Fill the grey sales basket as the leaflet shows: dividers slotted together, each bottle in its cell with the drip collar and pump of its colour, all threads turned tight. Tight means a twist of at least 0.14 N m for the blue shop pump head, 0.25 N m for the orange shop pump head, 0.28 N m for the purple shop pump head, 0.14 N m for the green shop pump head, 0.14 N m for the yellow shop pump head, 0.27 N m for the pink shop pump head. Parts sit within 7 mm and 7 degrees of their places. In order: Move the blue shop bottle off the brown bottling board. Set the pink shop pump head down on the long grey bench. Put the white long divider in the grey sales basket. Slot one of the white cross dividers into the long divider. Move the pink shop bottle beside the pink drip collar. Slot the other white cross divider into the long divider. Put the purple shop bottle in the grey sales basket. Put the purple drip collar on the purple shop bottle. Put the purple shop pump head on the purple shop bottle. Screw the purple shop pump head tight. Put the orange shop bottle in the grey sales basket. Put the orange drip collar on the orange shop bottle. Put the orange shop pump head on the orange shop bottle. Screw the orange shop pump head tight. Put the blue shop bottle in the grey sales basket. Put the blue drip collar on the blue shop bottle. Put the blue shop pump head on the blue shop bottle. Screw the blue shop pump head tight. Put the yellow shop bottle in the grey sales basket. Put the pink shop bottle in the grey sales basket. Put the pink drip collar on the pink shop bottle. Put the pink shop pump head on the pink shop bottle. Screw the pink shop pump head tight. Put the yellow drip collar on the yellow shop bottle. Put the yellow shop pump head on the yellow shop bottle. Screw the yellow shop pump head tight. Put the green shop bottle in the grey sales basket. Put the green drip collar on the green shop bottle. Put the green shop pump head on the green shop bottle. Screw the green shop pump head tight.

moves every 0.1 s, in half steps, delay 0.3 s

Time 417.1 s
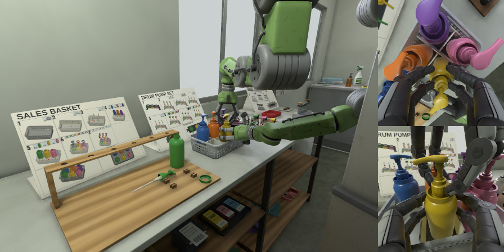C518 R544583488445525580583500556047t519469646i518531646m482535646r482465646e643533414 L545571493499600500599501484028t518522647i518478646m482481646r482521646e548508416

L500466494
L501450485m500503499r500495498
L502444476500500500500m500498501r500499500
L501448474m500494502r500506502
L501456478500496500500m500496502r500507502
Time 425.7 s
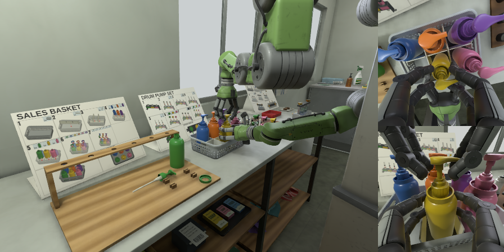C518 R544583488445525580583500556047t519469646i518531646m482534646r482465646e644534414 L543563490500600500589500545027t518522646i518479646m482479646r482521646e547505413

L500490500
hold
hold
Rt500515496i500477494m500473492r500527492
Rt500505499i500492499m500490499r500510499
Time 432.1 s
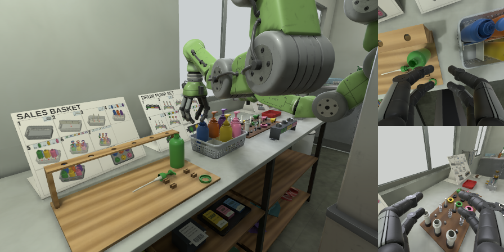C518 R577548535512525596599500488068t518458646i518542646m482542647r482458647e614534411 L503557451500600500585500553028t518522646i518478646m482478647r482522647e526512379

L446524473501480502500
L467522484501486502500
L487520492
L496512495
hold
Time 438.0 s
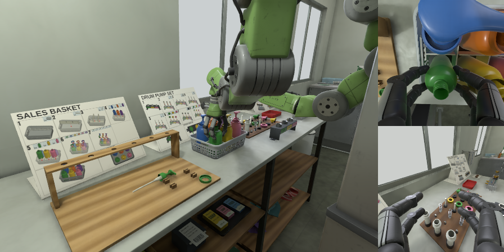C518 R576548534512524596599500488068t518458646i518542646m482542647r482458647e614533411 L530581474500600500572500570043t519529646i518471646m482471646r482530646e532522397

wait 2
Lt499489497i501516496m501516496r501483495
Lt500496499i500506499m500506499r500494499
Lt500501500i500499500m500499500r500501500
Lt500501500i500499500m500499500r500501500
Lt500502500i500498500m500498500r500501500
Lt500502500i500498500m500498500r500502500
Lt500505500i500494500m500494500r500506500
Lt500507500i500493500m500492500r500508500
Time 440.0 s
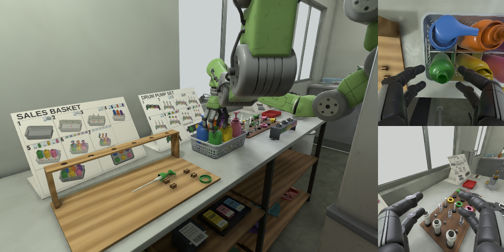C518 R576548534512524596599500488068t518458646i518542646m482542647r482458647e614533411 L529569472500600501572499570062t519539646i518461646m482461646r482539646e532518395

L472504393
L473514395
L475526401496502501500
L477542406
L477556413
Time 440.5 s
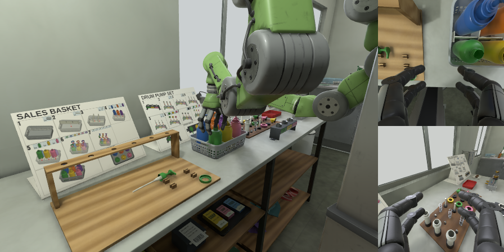C518 R576547534512524596599500488068t518458646i518542646m482542647r482458647e614533411 L522568446500600502572499570062t519539646i518461646m482461646r482539646e532521371

L480570420
L483576430
L485576435500502500500
L486572443
L490556461
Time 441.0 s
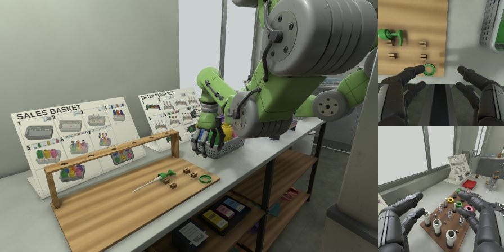C518 R576548534512524596599500488068t518458646i518542646m482542647r482458647e614533411 L516584424500600500572500569062t519539646i518461646m482461646r482539646e535526350

L496538478
L499520492
L501506497
hold
hold
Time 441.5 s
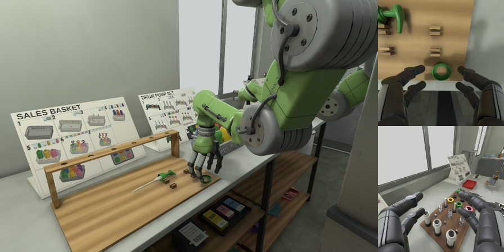C518 R576548534512524596599500488068t518458646i518542646m482542647r482458647e614533412 L514597415500600500573500568062t519539646i518461646m482461646r482539646e538529342

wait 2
Lt500495500i500505500m500505500r500494500
L500502500t500489500i500510500m500510500r500489500
Lt500496500i500506500m500506500r500494500
L502502499i500501500m500501500r500499500
L502504499t500497500i500503500m500503500r500497500
L500508500t500494499i500507499m500507499r500493499
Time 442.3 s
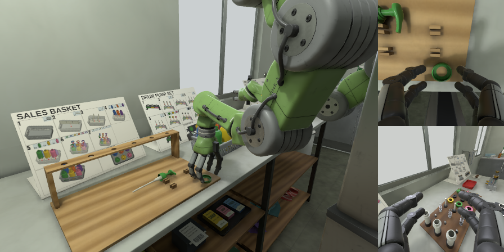C518 R576548534512524596599500488068t518458646i518542646m482542647r482458647e614533412 L513598416500600500573500568050t519532646i518467646m482467646r482533646e538530343

L500516500t500488498i500516497m500516497r500483497
L502522499t500498501i500502501m500502501r500499501
L502514499t500497500i500505500m500505500r500495500
L501504497t500504502i500493502m500493502r500507502
Li500494501m500494501r500507501
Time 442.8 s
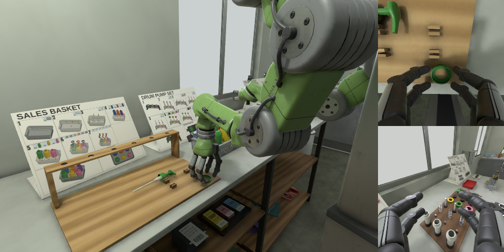C518 R576548534512524596599500488068t518458646i518542646m482542647r482458647e614533412 L514601416500600500573500568032t519525645i518477645m482477645r482522645e538531343

Li500493501m500493501r500508501
Lt500498500i500501501m500500501r500500501
Lt500491500i500509501m500509501r500490501
Lt500488500i500511501m500511501
Lt500489500i500513500m500512500r500487500
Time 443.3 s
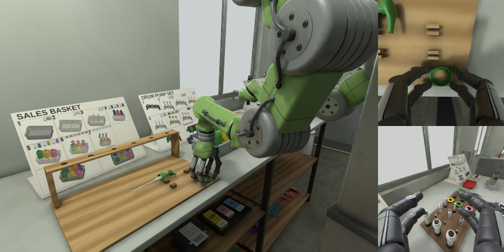C518 R576548534512524596599500488068t518458646i518542646m482542647r482458647e614533412 L514601416500600501573500568039t519527647i518472646m482473646r482528646e538531343

Lt499498498i500504498m500504498r500498498
Lt499495497i500509496m500509496r500493496
L501504497t499492496i500513494m500513494r500490495
L503484503i500512496m500512496
L506458511500500500500t500492497i500511497m500511497
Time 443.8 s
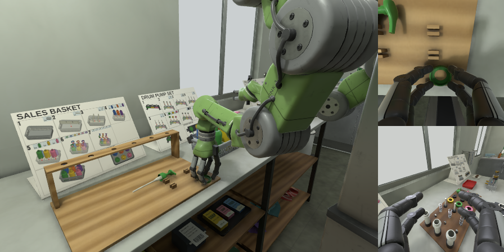C518 R576548534512524596599500488068t518458646i518542646m482542647r482458647e614533412 L513601416500600500573500568028t519521647i518477648m482477647r482522647e538531343

L511436530i500510497m500510497
L516426550
L518422562
L518424566500498500500
L520432573
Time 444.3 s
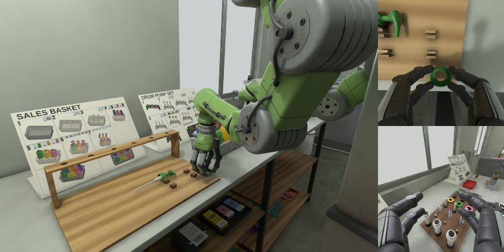C518 R576548534512524596599500487068t518458646i518542646m482542647r482458647e614533412 L515591421500600500573500568027t519521646i518478646m482478646r482522646e536528348

L523440581
L525452587
L526462590
L527472592499498498500
L528476594
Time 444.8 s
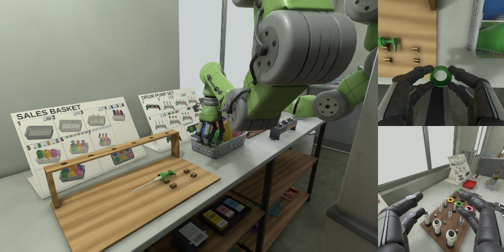C518 R576548534512524596599500487068t518458646i518542646m482542647r482458647e614533412 L520573442499600500572500569027t519521646i518478646m482478646r482522646e532523369

L526478590
L523482581
L516494556
L509506531
L504508511
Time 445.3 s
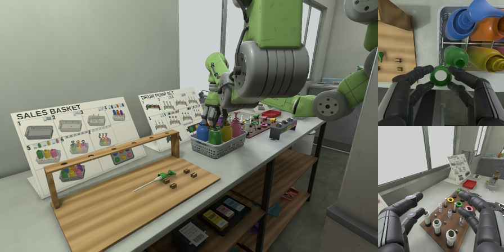C518 R576548534512525596599500487068t518458646i518542646m482542647r482458647e614533411 L528566467500600498572501570027t519521646i518478646m482478646r482522646e532516394

hold
hold
hold
L497506497503498501500
L497514497
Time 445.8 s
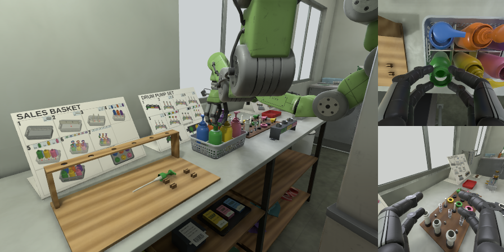C518 R576548534512524596599500488068t518458646i518542646m482542647r482458647e614533411 L530566474500600499572501570027t519521646i518478646m482478646r482522646e532516398

L499516496
L499514498
L499514498
L499514498
L501512497
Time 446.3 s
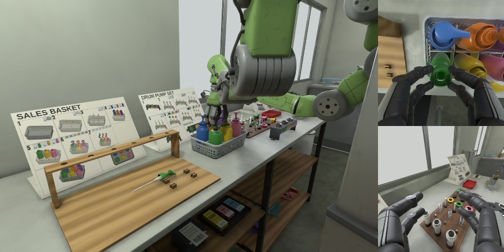C518 R576548534512524596599500488068t518458646i518542646m482542647r482458647e614533411 L529569474499600500571500570027t519521646i518478646m482478646r482522646e532518397

L501512497
L499508498
hold
hold
Lt500494498i500508498m500508498r500493498
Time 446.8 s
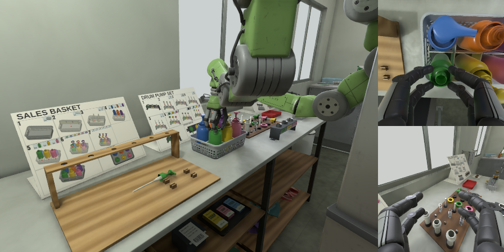C518 R576548534512524596599500488068t518458646i518542646m482542647r482458647e614533411 L529573474499600500571500570027t519521646i518478646m482478646r482521646e532519397

Lt500498499i500503499m500503499r500498499
Lt500501500i500499500m500499500r500501500
Lt500501500i500499500m500499500r500501500
Lt500502500i500498500m500498500r500502500
Lt500502500i500498500m500498500r500502500
Lt500505500i500495500m500495500r500505500
Lt500505500i500496500
Lm500497500
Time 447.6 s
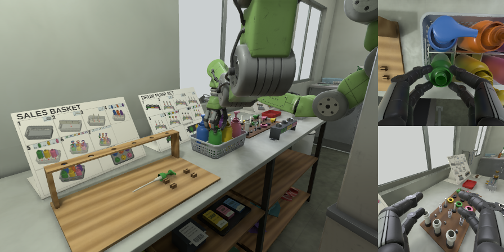C518 R576548534512524596599500488068t518458646i518542646m482542647r482458647e614533411 L529573474499600500571500570032t519523646i518475646m482475646r482524646e532519397

hold
L501494496
L498476494
L495458493500496500500
L488466485499476498500
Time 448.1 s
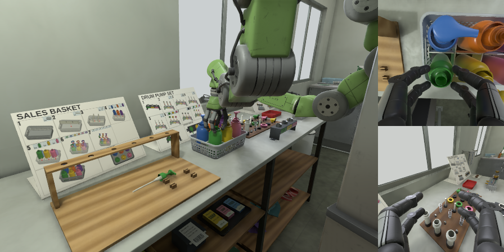C518 R576548534512524596599500488068t518458646i518542646m482542647r482458647e614533411 L529573474499600500571500570041t519528646i518471647m482472646r482528646e532519397

L481482477499452496500
L475492473496440495500
L472498470496436495500
L469500469496434495500
L471500468496434495500
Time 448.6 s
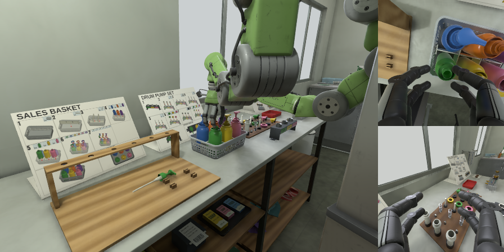C518 R576548534512524596599500488068t518458646i518542646m482542647r482458647e614533411 L525566470502600500547499588041t519528646i518471647m482472646r482528646e531519394

L471500468497434497500
L471500468497436497500
L471500466494436496500
L471498468492436496500
L472498470492436496500
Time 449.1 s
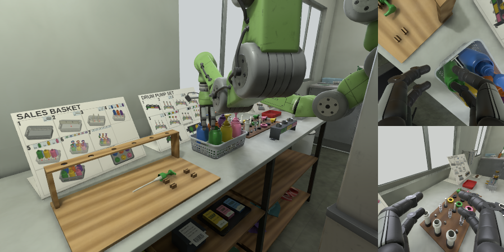C518 R576548534512524596599500488068t518458646i518542646m482542647r482458647e614533411 L517566461506600500485501599041t519528646i518471647m482472646r482528646e528523388

Re499502503 L471500468492434496500e491498482
L471500468492434496500e494494483
Re498502501 L471500468492436496500e494490483
Re498504501 L471500468492436496500e494494483
L471500468490436497500
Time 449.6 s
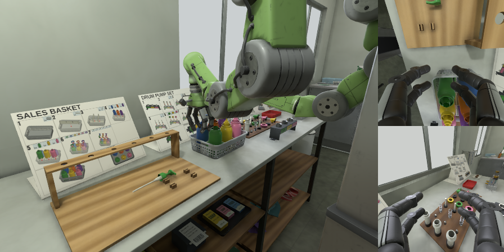C518 R576548534512524596599500488068t518458646i518542646m482542647r482458647e614534411 L510566454511599499435508575041t519528646i518471647m482472646r482528646e526524383

L471500468490436497500
L472498470490436495500
L472500470488436496500
L474500469486436497500
L473500467487436498500
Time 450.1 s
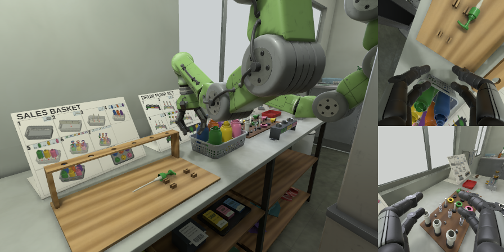C518 R576548534512524596599500488068t518458646i518542646m482542647r482458647e614534411 L501566445516599499403515516041t519528646i518471647m482472646r482528646e523524378

L471498468489436498500
L472500470488436496500
L473504472486438497500
L475508473486438497500
L478512474486436497500
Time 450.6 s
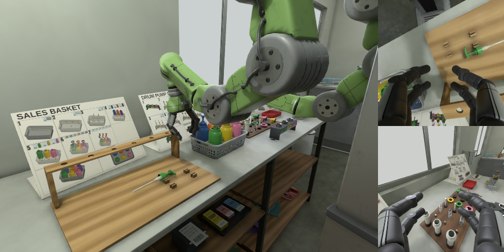C518 R576548534512524596599500488068t518458646i518542646m482542647r482458647e614534411 L493567436520598499413517454041t519528646i518471647m482472646r482528646e522525375

L478518474484436497500
L478522476484438497500
L479526478484436497500
L482528479482436498500
L482530479482438498500
